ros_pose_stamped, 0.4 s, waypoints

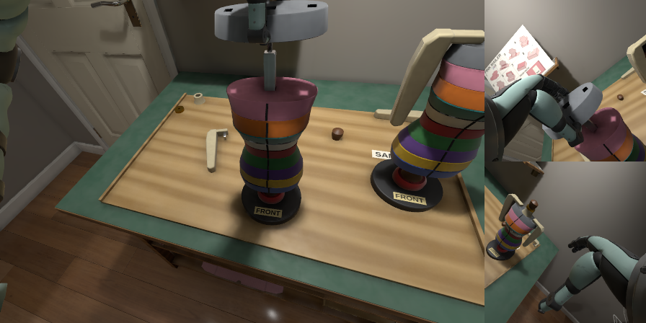R 422 -373 407, 17 2 -98, 98 8 17, 81, tips 13 -20 98, 18 98 99, 3 99 100. L 507 86 363, 29 -9 -95, -96 -7 -28, 49, tips 13 -1 95, 21 -62 108, 3 -63 106. Base. Head 18 31. Camera 245 27 442, 60 27 -75, 29 -95 -10
right_pose: {position: {x: 0.4225, y: -0.3732, z: 0.4066}, orientation: {x: 0.673, y: 0.734, z: 0.065, w: 0.058}}
right_gripper: {position: 0.0806}
right_thumb: {thumb_x: 0.0128, thumb_y: -0.0199, thumb_z: 0.0983}
right_index: {index_x: 0.0179, index_y: 0.0984, index_z: 0.0988}
right_middle: {middle_x: 0.0029, middle_y: 0.0988, middle_z: 0.1000}
left_pose: {position: {x: 0.5068, y: 0.0858, z: 0.3629}, orientation: {x: -0.719, y: 0.678, z: -0.138, w: 0.068}}
left_gripper: {position: 0.0490}
left_thumb: {thumb_x: 0.0127, thumb_y: -0.0009, thumb_z: 0.0949}
left_index: {index_x: 0.0207, index_y: -0.0623, index_z: 0.1084}
left_middle: {middle_x: 0.0025, middle_y: -0.0628, middle_z: 0.1059}
base: {forward: 0.0000, left: 0.0000, turn_left: 0.000}
head: {pan: 0.316, tilt: 0.549}

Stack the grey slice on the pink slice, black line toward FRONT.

right_pose: {position: {x: 0.4220, y: -0.3735, z: 0.4067}, orientation: {x: 0.673, y: 0.734, z: 0.065, w: 0.059}}
right_thumb: {thumb_x: 0.0128, thumb_y: -0.0200, thumb_z: 0.0983}
right_index: {index_x: 0.0179, index_y: 0.0986, index_z: 0.0985}
right_middle: {middle_x: 0.0030, middle_y: 0.0988, middle_z: 0.1000}
left_pose: {position: {x: 0.5078, y: 0.0854, z: 0.3173}, orientation: {x: -0.720, y: 0.673, z: -0.162, w: 0.045}}
left_gripper: {position: 0.0339}
left_thumb: {thumb_x: 0.0128, thumb_y: -0.0058, thumb_z: 0.0945}
left_index: {index_x: 0.0189, index_y: -0.0466, index_z: 0.1056}
left_middle: {middle_x: 0.0028, middle_y: -0.0578, middle_z: 0.1046}
head: {pan: 0.314, tilt: 0.549}
